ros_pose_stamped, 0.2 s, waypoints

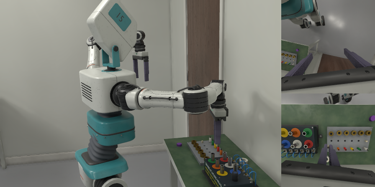R 430 -356 118, 0 1 -100, 50 87 1, 8. L 360 255 343, 0 0 -100, 0 100 0, 128. Base. Camera -417 -1294 652, 43 87 -23, 89 -45 -5
right_pose: {position: {x: 0.4303, y: -0.3559, z: 0.1180}, orientation: {x: 0.257, y: 0.966, z: 0.003, w: 0.001}}
right_gripper: {position: 0.0083}
left_pose: {position: {x: 0.3598, y: 0.2549, z: 0.3431}, orientation: {x: -0.001, y: 1.000, z: -0.001, w: 0.000}}
left_gripper: {position: 0.1280}
base: {forward: 0.0000, left: 0.0000, turn_left: 0.000}

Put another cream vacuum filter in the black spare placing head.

right_pose: {position: {x: 0.4128, y: -0.4004, z: 0.1327}, orientation: {x: 0.257, y: 0.966, z: 0.000, w: -0.001}}
right_gripper: {position: 0.0059}
left_pose: {position: {x: 0.3597, y: 0.2549, z: 0.3433}, orientation: {x: -0.001, y: 1.000, z: 0.000, w: 0.000}}
base: {forward: -0.0001, left: 0.0000, turn_left: 0.000}
